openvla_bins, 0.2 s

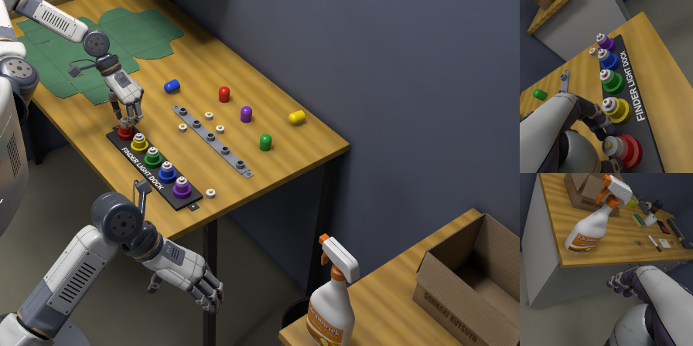R -136 216 1348, -5 73 69, 99 12 -5, 96, tips 15 -12 123, 21 106 124, 4 106 125, -13 107 122, -28 104 102. L -372 -149 2061, -7 72 70, -80 -46 39, 28, tips 14 -25 124, 24 -68 126, 6 -67 125, -10 -42 57, -22 -41 52. Base. Camera 1393, 5 -73 -69

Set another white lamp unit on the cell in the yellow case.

128 128 128 128 128 128 255 128 128 128 128 128 128 128 128 128 128 128 128 128 128 128 128 128 128 128 128 128 76 128 128 128 128 128 127 128 128 128 128 129 131 129 129 131 128 128 128
